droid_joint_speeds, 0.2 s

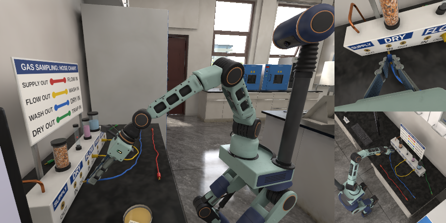R joints -28 38 -29 91 30 17 -12, 739 66 73, 64 -3 -77, -5 -100 0, 14. Torso joints 213. Base. Camera 619 618 456, -26 -93 -25, -96 26 2

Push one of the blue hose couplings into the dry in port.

[-0.09, 0.30, -0.20, -0.30, 0.00, 0.13, 0.32, 1.00, 0.000, 0.000, 0.000, 0.00]
